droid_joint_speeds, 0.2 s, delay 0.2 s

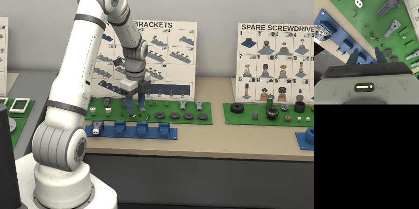R joints -24 33 110 0 37 -72, 521 209 65, 0 0 -100, 99 10 0, 50. Torso joints 480. Base. Camera -545 -913 1024, 62 59 -52, 70 -71 2

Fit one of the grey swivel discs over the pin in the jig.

[0.13, 0.15, -0.27, 0.02, 0.15, -0.89, 0.55, 0.000, 0.000, 0.000, 0.00]
